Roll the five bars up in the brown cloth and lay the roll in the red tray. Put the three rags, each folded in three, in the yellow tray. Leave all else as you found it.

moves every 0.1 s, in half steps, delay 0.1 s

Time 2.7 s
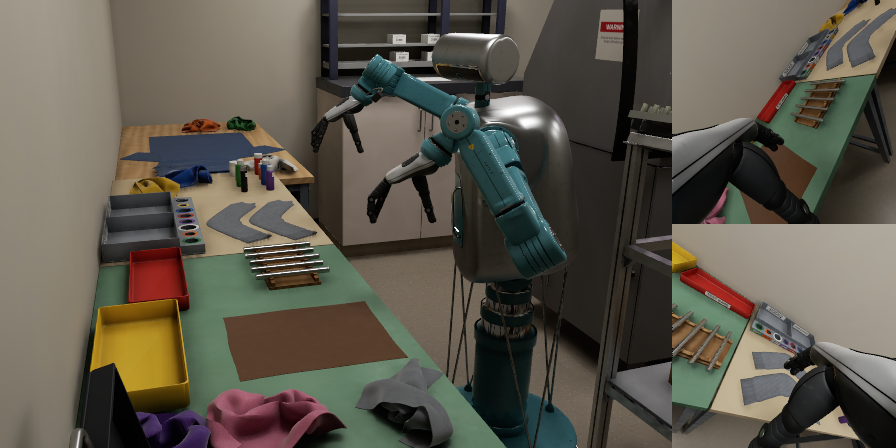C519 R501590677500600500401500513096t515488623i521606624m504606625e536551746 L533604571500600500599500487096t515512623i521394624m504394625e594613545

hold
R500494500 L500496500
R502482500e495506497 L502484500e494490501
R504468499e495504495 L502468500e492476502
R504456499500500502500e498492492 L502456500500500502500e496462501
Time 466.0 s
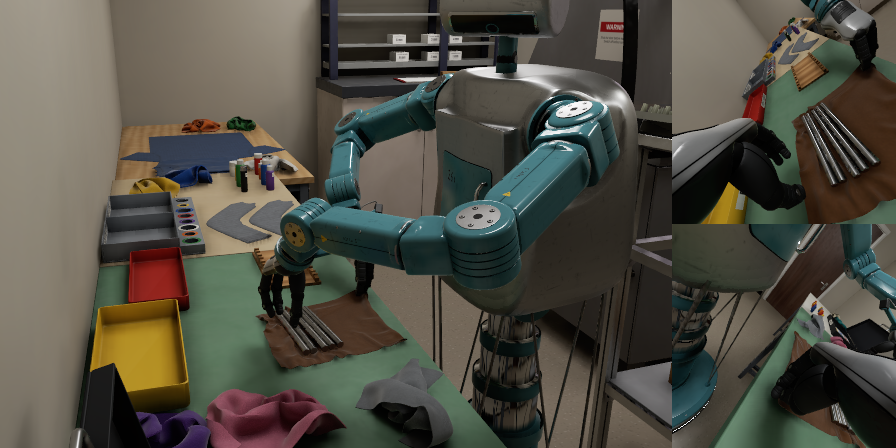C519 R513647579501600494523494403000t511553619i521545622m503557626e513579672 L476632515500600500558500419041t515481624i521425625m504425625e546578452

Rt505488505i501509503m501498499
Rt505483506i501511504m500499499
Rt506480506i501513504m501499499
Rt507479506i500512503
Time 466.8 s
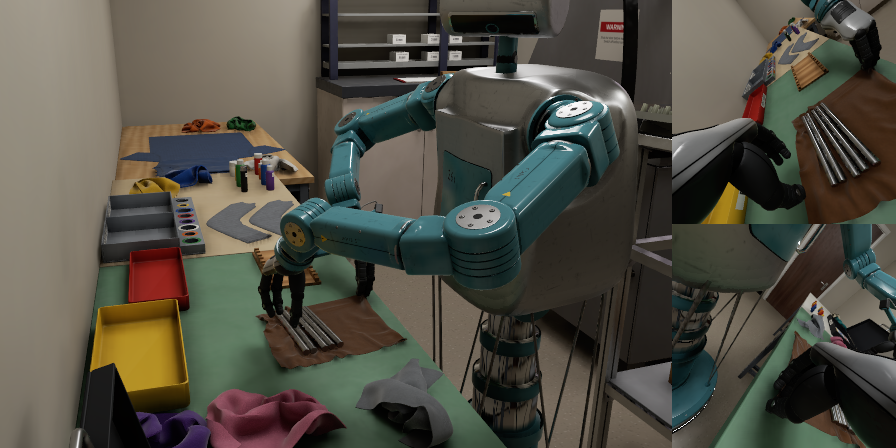C519 R513647579501600494523494403012t517532625i521561626m504557625e513579672 L476632515500600500558500419041t515481624i521425625m504425625e546578452

Rm500503500
hold
Rt500497500i500504500m500504500
hold
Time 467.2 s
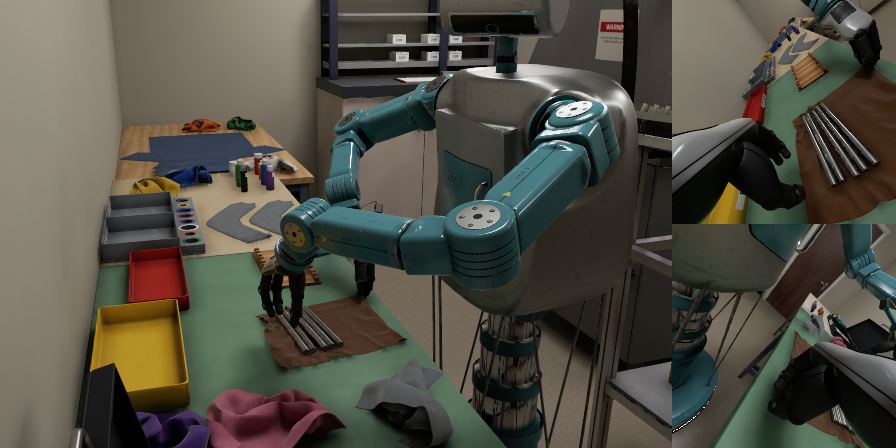C519 R513647579501600494523494403013t515533624i521561625m504561625e513579672 L476632515500600500558500419041t515481624i521425625m504425625e546578453

hold
hold
R500496500t500496500i500503500m500504500
R500488500
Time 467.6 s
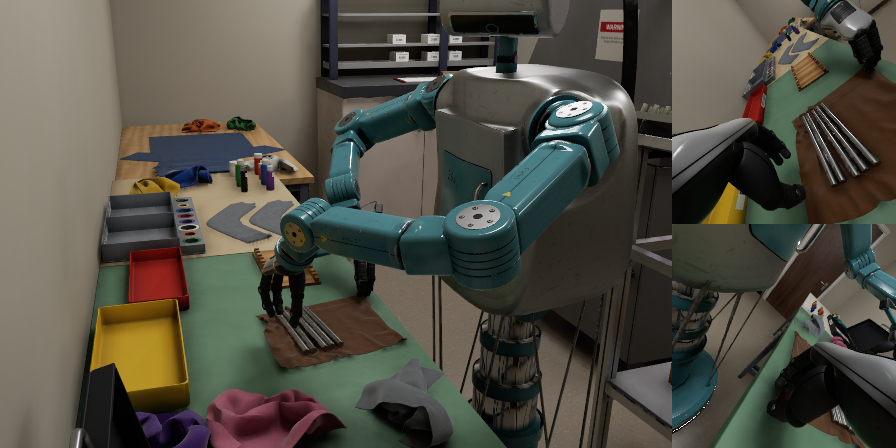C519 R513647579501600494523494403019t515530624i521564625m504564625e513579672 L476632515500600500558500419041t515481624i521425625m504425625e546578452

R498474499500502500500t500495500i500505500m500505500
R493458498500504500500t500495500i500505500m500504500 L501500498500496500500
R482454492502510500500t500495500i500505500m500504500 L503502495498488499500
R470464485502520501500m500503500 L503504495497480497500
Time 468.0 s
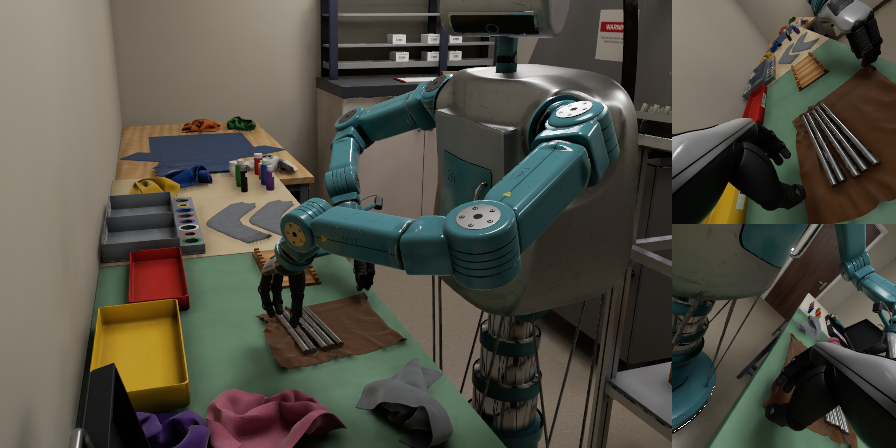C519 R512642579501600494521494403030t515525624i521569625m504569625e513577673 L476632514500600500559500419041t515481624i521425625m504425625e546578452

R458478477504528501500t500497500i500502500m500503500 L502504493497472497500
R451490475504534499500 L504504491495466497500
R444496474504536501500i500501500 L506504490495464495500t500501500i500499500m500499501
R444498474504536501500 L504504493497464495500
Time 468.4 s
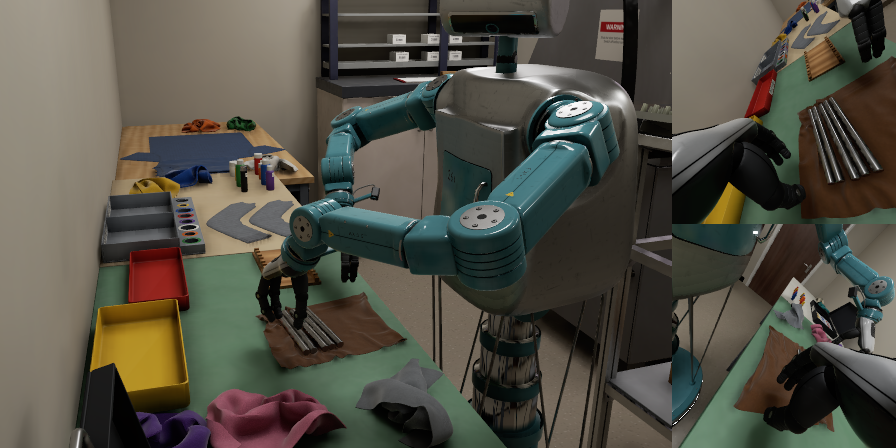C519 R504636575500600497502497400037t515521624i521573625m504573625e510577670 L477633513503600497574496433041t515481624i521425625m504425625e547577451

R444496474504536499500t500499500i500502500m500501500 L504504491497464495500m500499500
R444496474504538499500 L504504491497464495500
R444498474506538501500t500498500m500501500 L504504491496464493500t500501500i500499500
R444498474506536501500m500501500 L506504490496464493500
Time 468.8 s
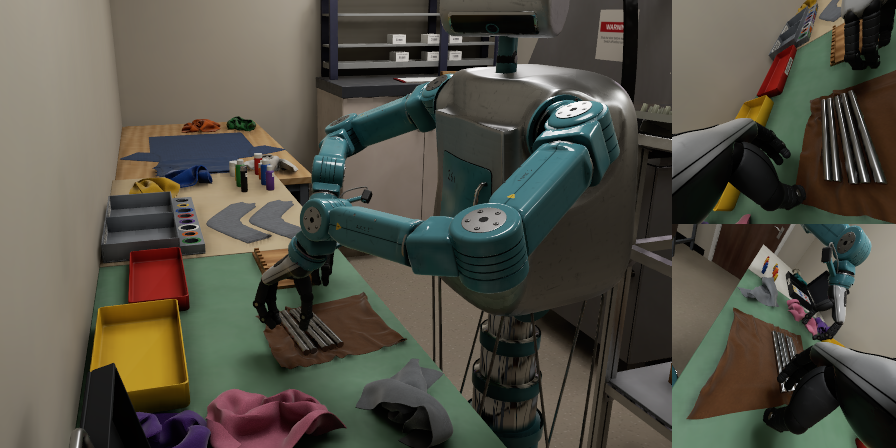C519 R492636569501600500475501403039t515520624i521574625m504574625e506580664 L478634511508600496589491455042t515482624i521425625m504424625e548578451

R444496474504536499500i500501500m500501500 L506504490496464493500m500499500e495498503
R444496474504536499500m500501500 L504504491499464494500
R444496474504536499500t500499500i500501500m500501500e477506456 L504504489499464494500t500501500
R444496472504536499500m500501500e478504452 L505506488498464492500
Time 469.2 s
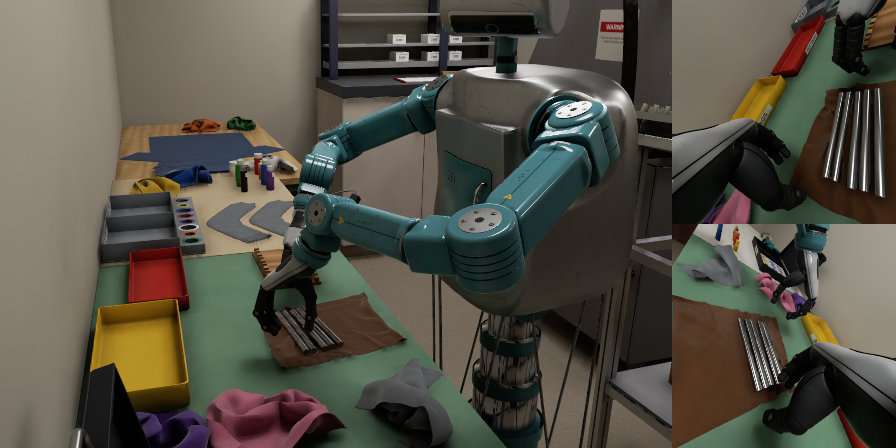C519 R480635564502600504450505414041t515519624i521575625m504575625e502584655 L479634509514599497597486481044t515482624i521424625m504423625e547579452

R446498474503536497500t500498500i500501500m500501500e481506453 L504504491500466492500t500501500i500499500
R451498477501532498500e483504457 L504504491501470494500
R463498484502524500500 L504504493499476496500
R477498489502516500500 L503502495500484498500
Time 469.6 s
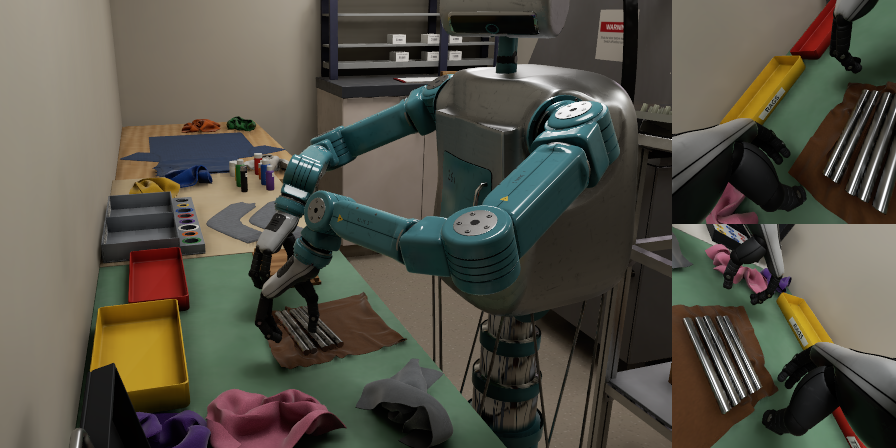C519 R469635558506600505429508430044t514517624i521576625m504576626e498585645 L480635507519598502598480506045t515483624i521423625m504423625e546580454

R488500495 L501500498500492498500
R496500499500502502500
hold
R502500500500500500500
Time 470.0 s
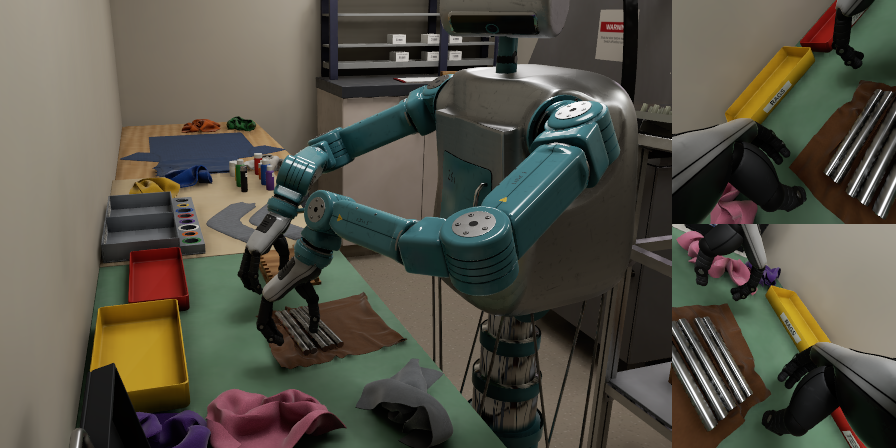C519 R465634557506600506424509435044t514517624i521576625m504576626e497585642 L481636506521598503597479513045t515483624i521423625m504423625e545580454

hold
hold
hold
hold
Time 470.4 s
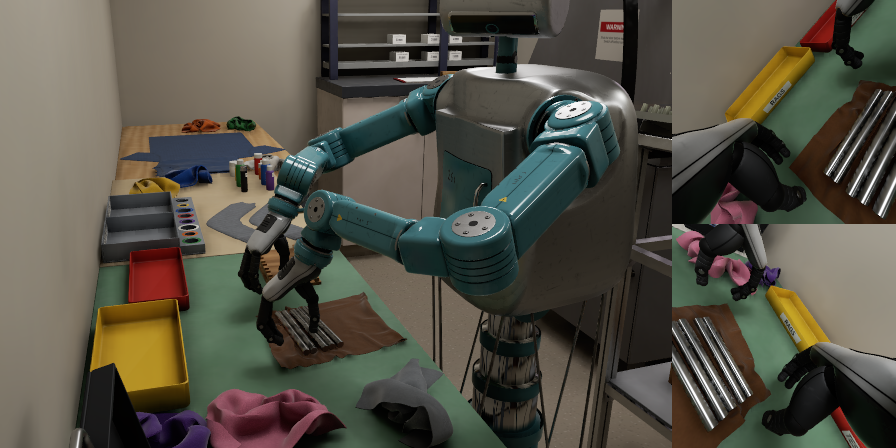C519 R465634557506600506424509435044t514517624i521576625m504576626e497585642 L481636506521598503597479513045t515483624i521423625m504423625e545580454

hold
hold
hold
hold
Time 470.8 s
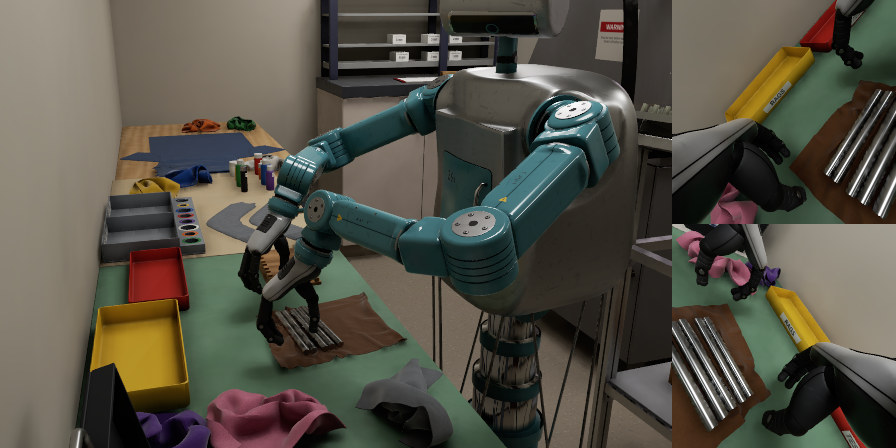C519 R465634557506600506424509435044t514517624i521576625m504576626e497585642 L481636506521598503597479513045t515483624i521423625m504423625e545580454

hold
hold
hold
hold
